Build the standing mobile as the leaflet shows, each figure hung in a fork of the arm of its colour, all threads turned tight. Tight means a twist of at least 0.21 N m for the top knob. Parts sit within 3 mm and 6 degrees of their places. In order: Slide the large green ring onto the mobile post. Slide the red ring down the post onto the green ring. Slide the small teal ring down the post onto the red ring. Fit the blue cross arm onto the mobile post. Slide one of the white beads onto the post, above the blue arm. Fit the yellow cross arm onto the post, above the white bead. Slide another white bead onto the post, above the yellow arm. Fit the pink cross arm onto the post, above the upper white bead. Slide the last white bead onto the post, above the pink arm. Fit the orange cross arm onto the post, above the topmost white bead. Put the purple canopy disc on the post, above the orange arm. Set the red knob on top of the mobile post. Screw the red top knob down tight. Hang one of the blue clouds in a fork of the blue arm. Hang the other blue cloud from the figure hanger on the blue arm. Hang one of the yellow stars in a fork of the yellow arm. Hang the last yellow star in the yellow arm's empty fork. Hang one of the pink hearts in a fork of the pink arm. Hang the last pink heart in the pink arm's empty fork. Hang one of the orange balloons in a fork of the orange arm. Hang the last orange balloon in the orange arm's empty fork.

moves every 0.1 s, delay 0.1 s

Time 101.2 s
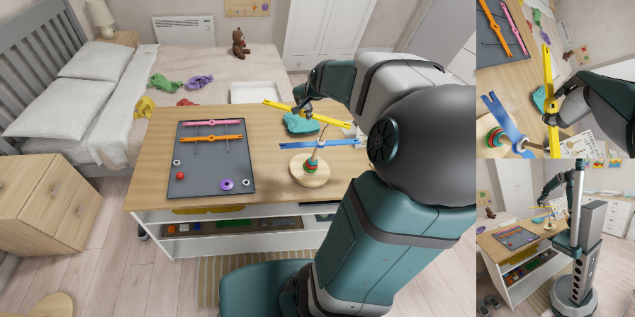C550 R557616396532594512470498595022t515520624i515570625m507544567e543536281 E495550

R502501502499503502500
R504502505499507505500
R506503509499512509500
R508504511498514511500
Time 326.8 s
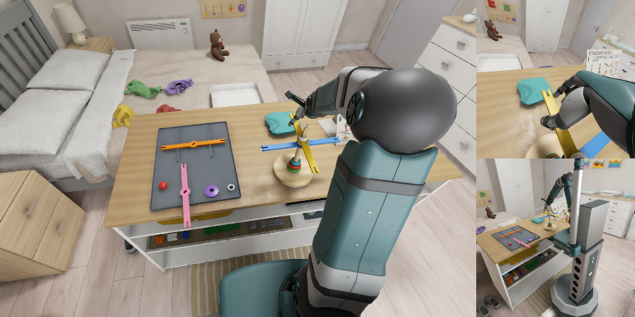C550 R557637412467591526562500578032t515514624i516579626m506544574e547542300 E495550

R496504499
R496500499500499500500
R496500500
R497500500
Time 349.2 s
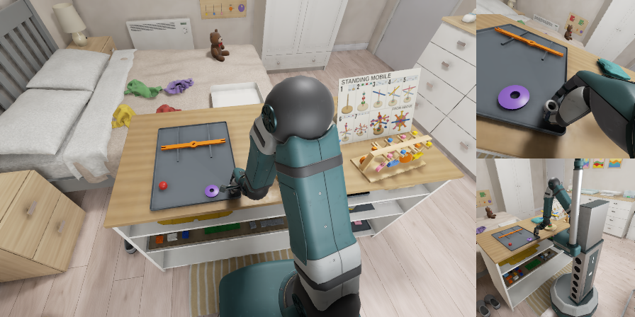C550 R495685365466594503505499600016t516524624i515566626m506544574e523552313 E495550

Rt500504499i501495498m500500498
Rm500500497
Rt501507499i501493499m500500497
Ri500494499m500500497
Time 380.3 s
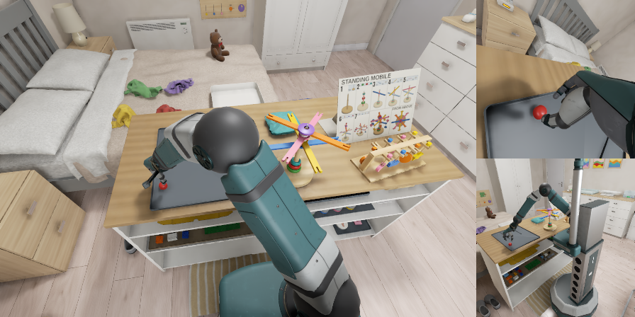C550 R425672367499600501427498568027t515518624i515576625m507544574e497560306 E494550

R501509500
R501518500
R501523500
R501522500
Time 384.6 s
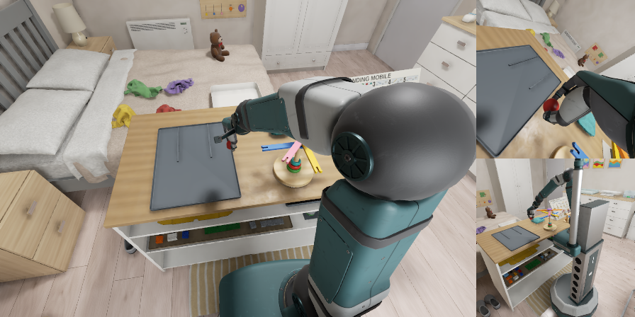C550 R498635379499600502468498595016t515525625i516567625m507545564e535536282 E495550

R558474510500513499500
R558475510500513499500
R558477509500513499500
R559479509500514500500
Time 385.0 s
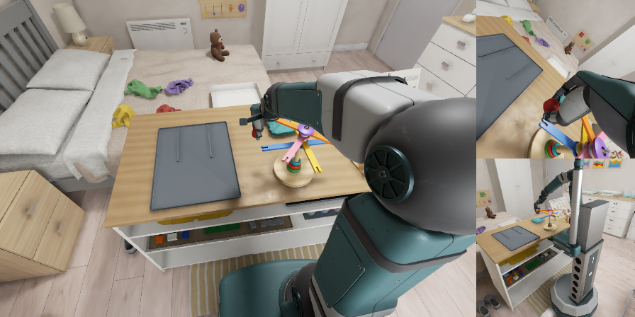C550 R520624382499600502485498599016t515525625i516567625m507545564e540535275 E494550

R561482509500514500500
R561484509500514499500
R562488508500513499500
R559492507500513499500
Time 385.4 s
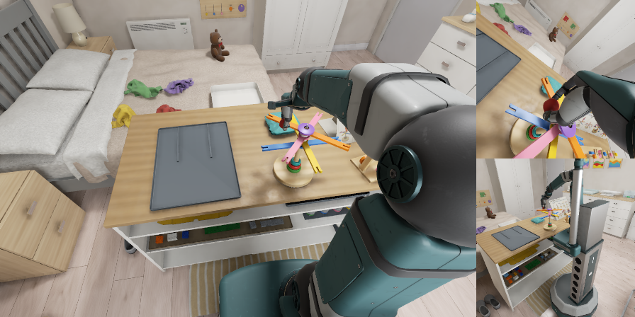C550 R542617386500600502505498600016t515525625i516567625m507545564e542535272 E494550

R548497505500510499500
R535499504500507499500
R520500502500504499500
hold
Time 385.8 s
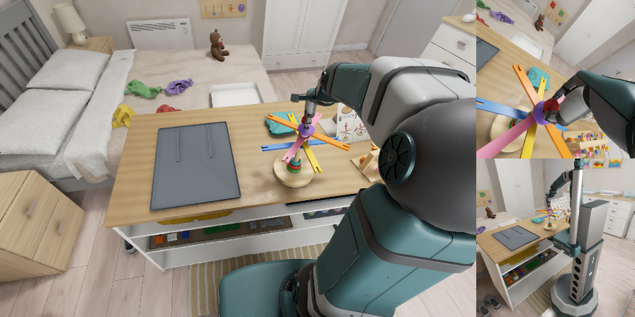C550 R559616387500600502517498598016t515525625i516567625m507545564e543535275 E495550

hold
hold
hold
hold
R500503500
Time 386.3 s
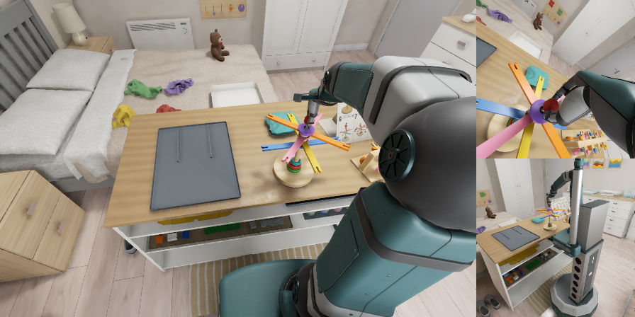C550 R560616388500600502518498598016t515525625i516567625m507545564e543535275 E494550

R500507500
R500509500
R500508500
R500506500
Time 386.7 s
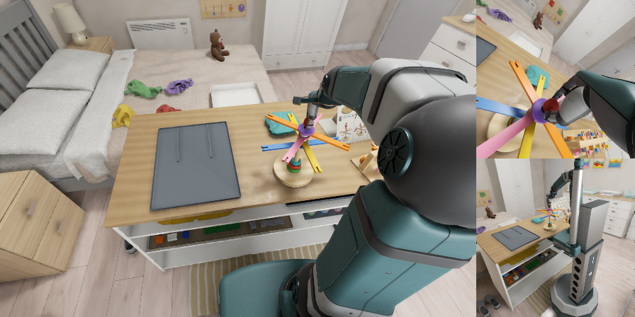C550 R560619388501600502518498598016t515525625i516567625m507545564e544535276 E494550

R500505500t501505499i500496499
Rt500502500i500499500
Rt500499500i500501500
Rt500497500i500503500
Rt500495500i500505500
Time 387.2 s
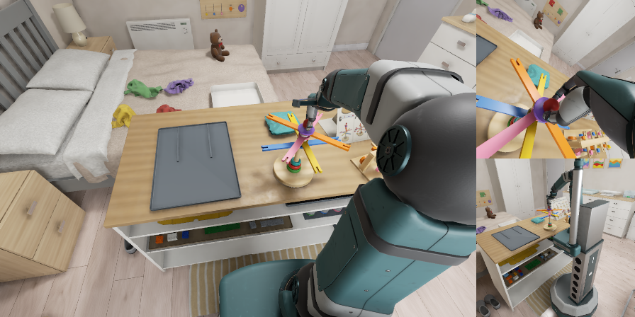C550 R560620388501600502518498598017t516524625i515568625m507545564e544535277 E495550

Rt500488500i500513500m500499504
Rt500491500i500510500m500499507
Rm500499507
Rm499500506
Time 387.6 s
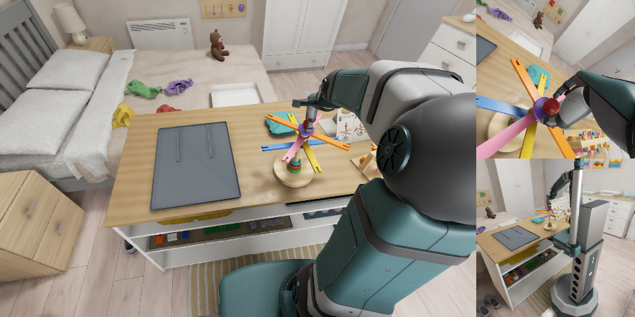C550 R560620388501600502518498598032t515515625i515578625m507544568e544535277 E495550

hold
hold
Rm500500501
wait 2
R498502491499500500500t500501500
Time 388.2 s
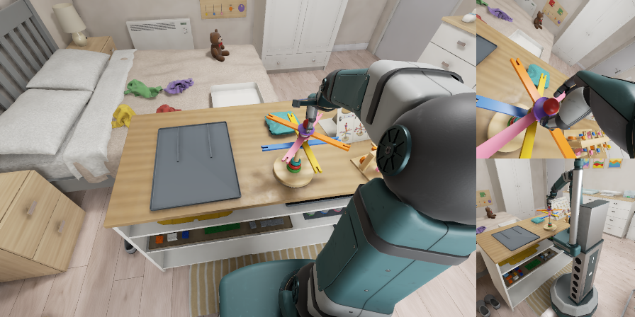C550 R560620388501600502518498598034t515513625i515580625m506544574e544535277 E494550

R497503483498500501500
R501502483498501501500
R506501489499502500500
R508501491500502500500i500494500
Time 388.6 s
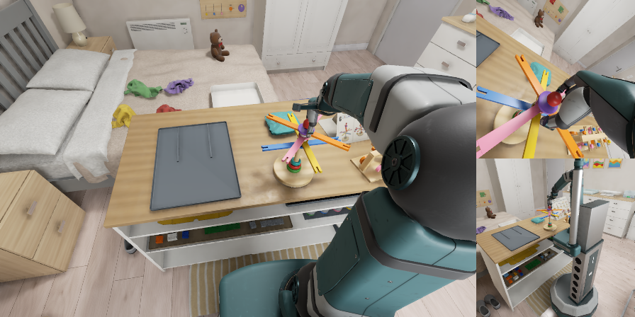C550 R560621383500600500519500598037t515513625i515586625m506544574e543535273 E495550

R506501489500502500500i500492500
R502500487i500490500
R499500486i501488500
R495500487499499500500i502487500
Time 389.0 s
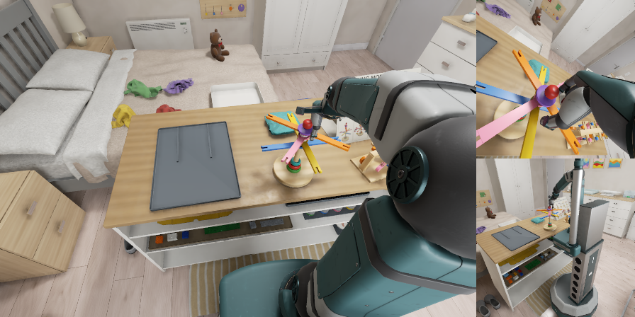C550 R562621379500600501521499598037t515514625i513587625m506544574e542535270 E494550

R491501490i503487500
R488501494500497500500i503490500
R486501498500497500500
R486501503499496500500i502500500
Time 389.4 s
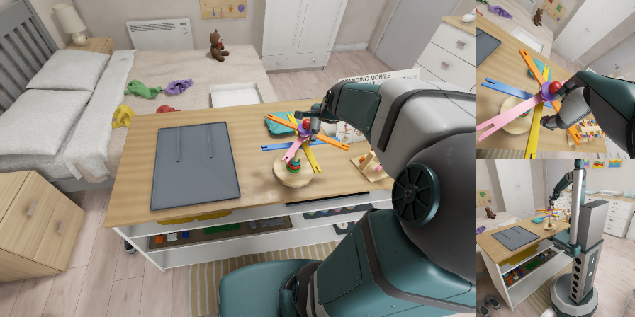C550 R559621375500600501520499598029t515514625i515572625m506544574e542534266 E494550

R488501507499496500500i501504501
R491501510i501507501
R493502512500498500500i500510501
R497502514i499512501
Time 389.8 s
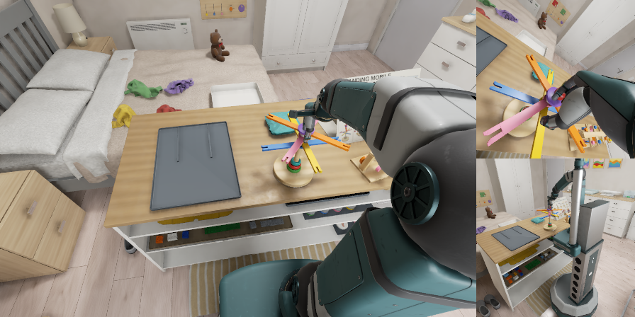C550 R556621377500600500516500599028t515514625i517570625m506544574e542534267 E494550

R502502514i499514500
R507501512499501500500i498514500
R510500509500502500500i498512500
R513500506500503500500i498510500
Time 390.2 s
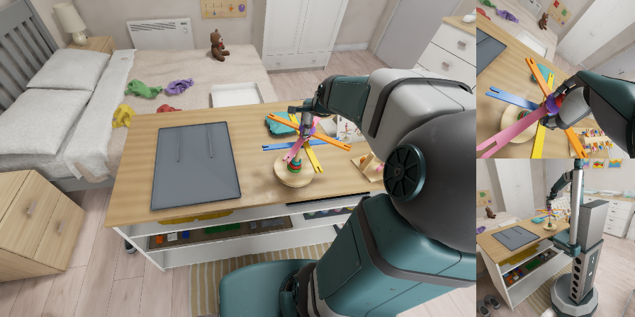C550 R556621382500600500515500599033t515514625i518580625m506544574e543535271 E495550

R514500502500503500500i497504499
R513500498500503500500i497499499
R510500495500503500500i498496500
R507500491i499495500
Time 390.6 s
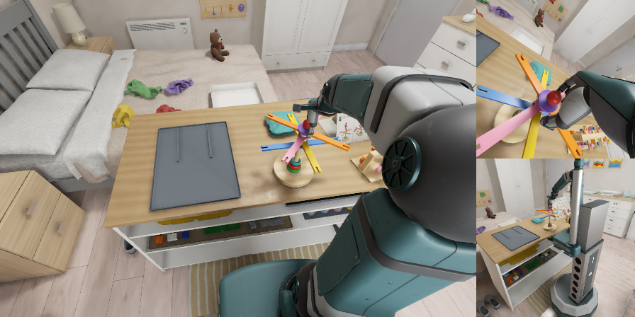C550 R560621382500600500519500598037t515514625i514588625m506544574e543535273 E494550

R505500489500501500500i500493501
R502500488i501492500
R498500488i502490501
R494500489i502488500
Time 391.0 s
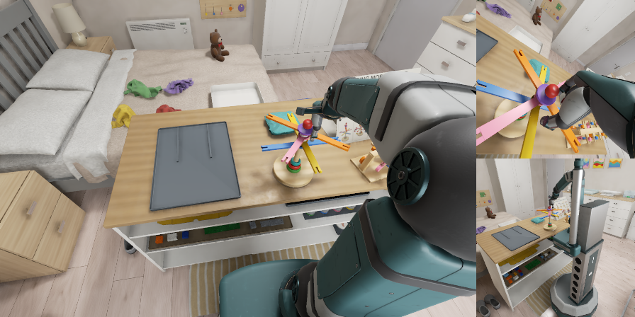C550 R562621378500600500521500598037t515514625i512588625m506544574e542535269 E495550

R490500491500498500500i503487500
R487501494500497500500i503489500
R486501499499496500500i503492500
R486501503499496500500i503497500
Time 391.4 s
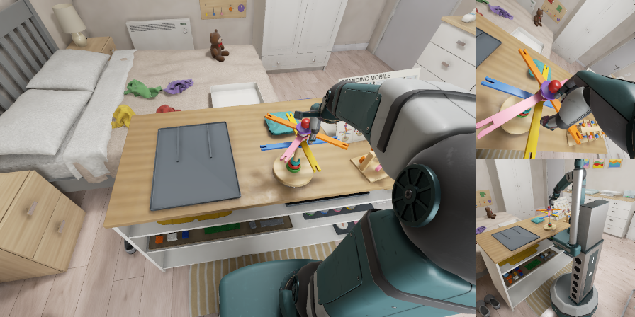C550 R559621375500600501520499598031t515514625i514575625m506544574e541534266 E495550

R487502508499496500500i503502501
R490502512i502508501
R494502513500498500500i501510502
R498502514i499513501
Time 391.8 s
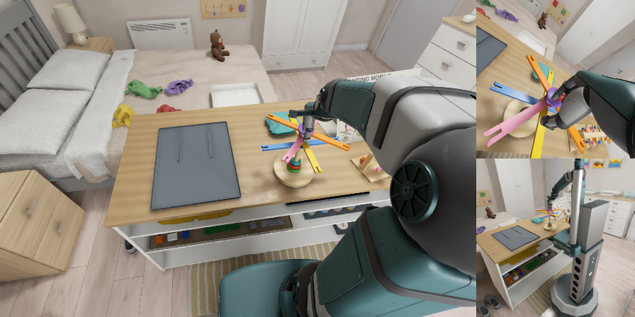C550 R556621378500600500516500599027t515514625i518569625m506544574e542534267 E495550

R503502514i499515501
R508501512499501500500i499515500
R511500509499502500500i499513500
R513500504500503500500i498509500
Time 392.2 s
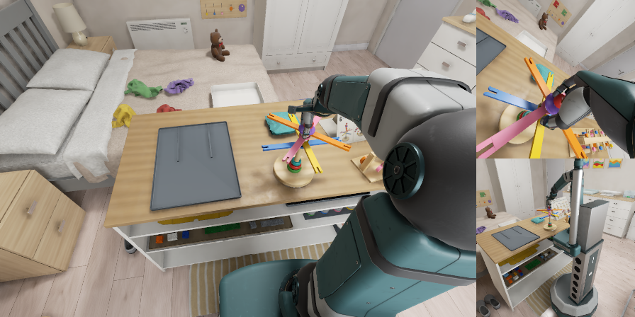C550 R556621382500600500515500599034t515514625i519583626m506544574e543535271 E495550

R513500500500503500500i497502500
R511500496500503500500i497499500
R509500494500503500500i497496500
R507500491i498494500
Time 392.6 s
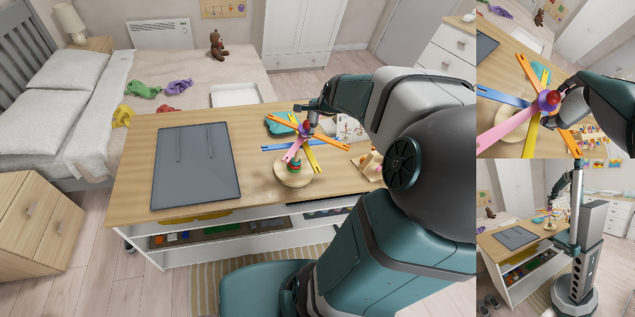C550 R561621382500600500519500598038t515514625i515588625m506544574e543535273 E495550

R504500489500501500500i499492500
R500500488i500491500
R496500488i502490500
R492500489500499500500i503489500
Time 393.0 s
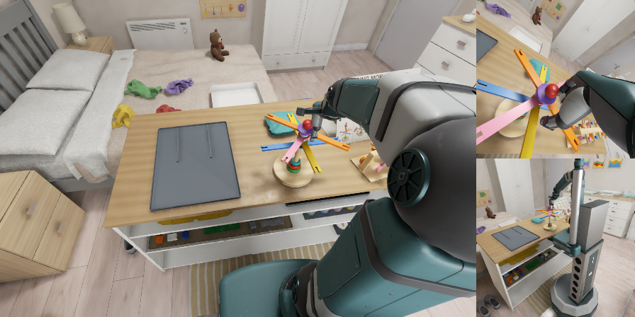C550 R562621378500600500521500598037t515514625i512587625m506544574e542535269 E495550

R489500491500498500500i503488500
R487500496500497500500
R486501501499496500500i503493500
R486501505499496500500i503499500
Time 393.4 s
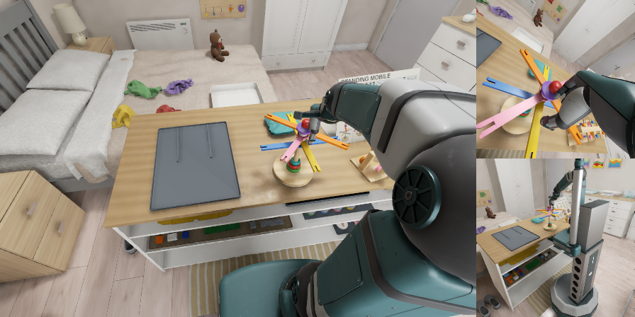C550 R559621375500600501519499598030t515514625i514574625m506544574e541534266 E494550

R488502509499496500500i502504500
R491502512i501509501
R495502514i500511501
R500502514i500514501
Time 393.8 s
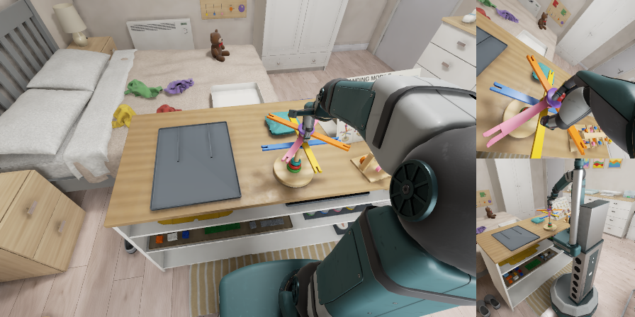C550 R555621378500600500516500599027t515514625i517568624m506544574e542534268 E494550

R504502513i499516501
R509501511500501500500i498515501
R512500508500502500500i497512500
R514500503500503500500i497507500
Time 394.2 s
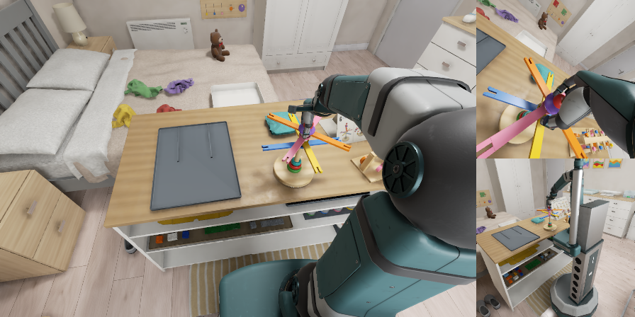C550 R557621382500600500516500599035t515514625i518585626m506544574e543535272 E495550

R513500500500503500500i498501500
R512500501500503500500i498498500
R512500503500503500500i499494500
R509500503i500493500
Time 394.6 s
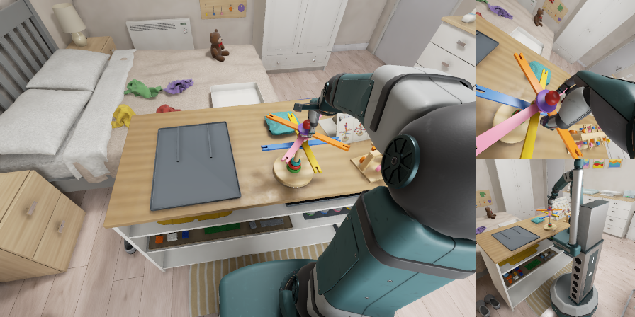C550 R561621383500600500520500598037t515514625i514587625m506544574e543535273 E495550

hold
Ri501497500
hold
hold
R496500502500499500500
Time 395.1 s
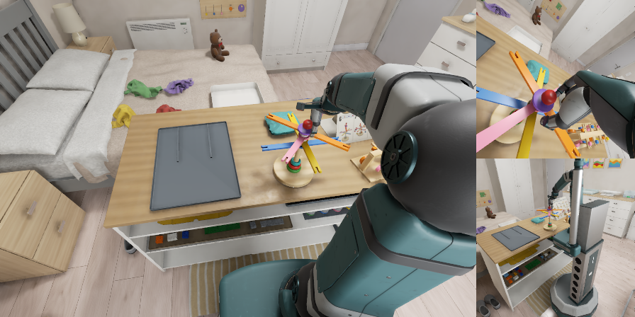C550 R563621383500600500521500598033t515514625i515581625m506544574e544535274 E495550

R492501504500498500500
R491501504500498500500
R492501503500498500500
R494500497
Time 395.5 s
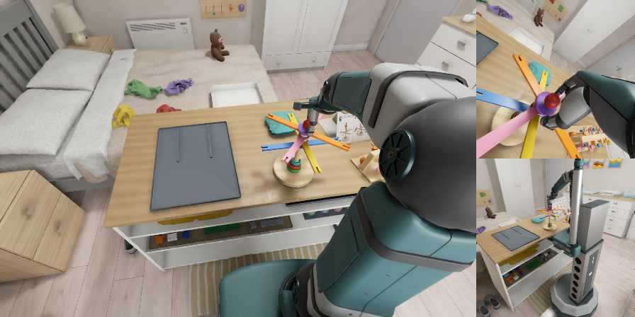C550 R560621385500600500519500598033t515514625i515581625m506544574e544535275 E495550

R497500492
R502500490500501500500
R506500491500502500500
R508500490500502500500i500493500
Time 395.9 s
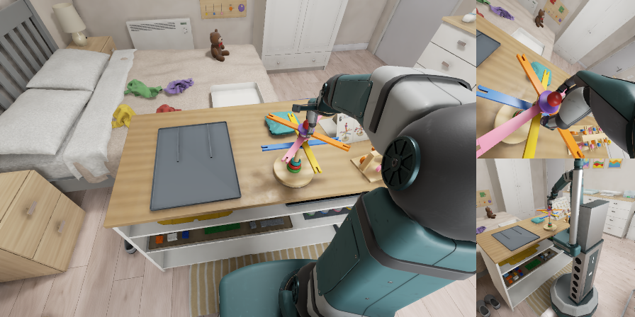C550 R560621382500600500518500598037t515514625i515587625m506544574e543535273 E495550

R506500488500502500500i500490500
R503500487i500488500
R499500486i501486500
R495500488i502486500
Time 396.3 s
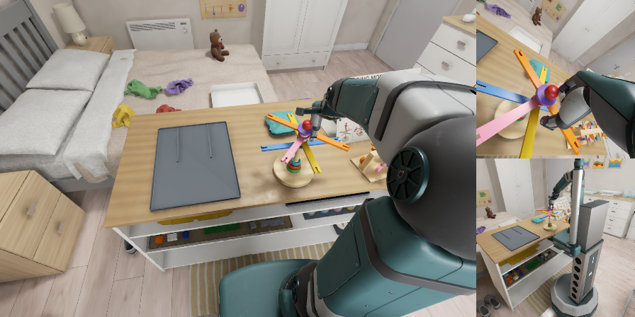C550 R562621378500600501521499598036t515514625i513587625m506544574e542535270 E494550

R491501489499498500500i503487500
R488500493499497500500i503491500
R486501498499497500500
R486501503500497500500i502501500
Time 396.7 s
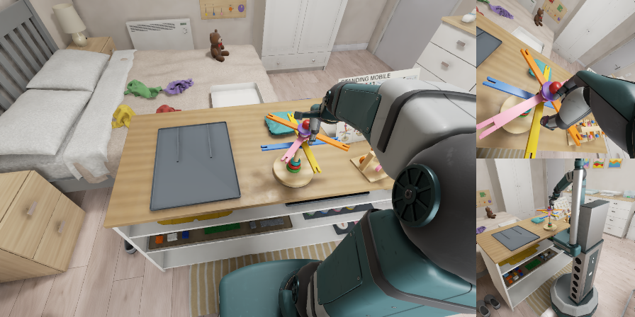C550 R559621375500600500519500598029t515514625i515571625m506544574e542534266 E494550

R488502506500497500500i501504500
R491502509499497500500i500508501
R494501512i500510501
R497501513i499512501
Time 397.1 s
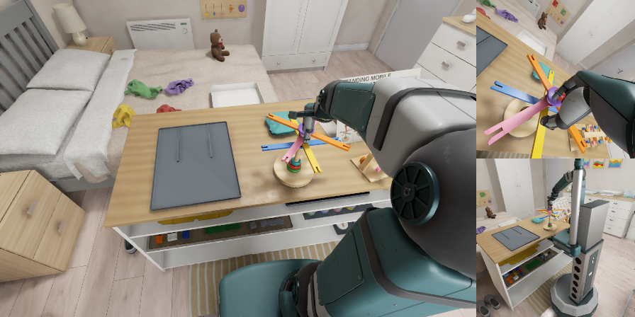C550 R555621377500600500516500599028t515514625i517570625m506544574e542534267 E495550

R502501513i499513501
R506501512i498514500
R511500510500502500500i498512500
R513500506501503500500i498509500
